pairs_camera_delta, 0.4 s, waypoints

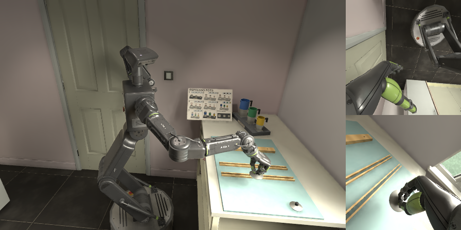R 416 280 995, -2 90 43, 100 -1 7, 5, tips 15 36 124, 23 57 125, 5 55 124, -10 42 56, -22 42 51. L -312 -91 1661, -76 50 -41, -12 -73 -67, 96, tips 15 12 123, 21 -106 124, 4 -106 125, -13 -107 122, -28 -104 102. Base. Camera 785, 2 -91 -42

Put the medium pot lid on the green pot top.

R: position x=+42 y=-67 z=+64 rotation rx=-0.2 ry=+7.1 rz=+3.4 grip=-5 thumb thumb_x=+1 thumb_y=+11 thumb_z=-4 index index_x=-2 index_y=-9 index_z=-3 middle middle_x=+0 middle_y=-2 middle_z=-1 ring ring_x=+0 ring_y=+0 ring_z=+0 little little_x=+1 little_y=-1 little_z=+0 | L: rotation rx=+0.3 ry=+0.5 rz=+0.0
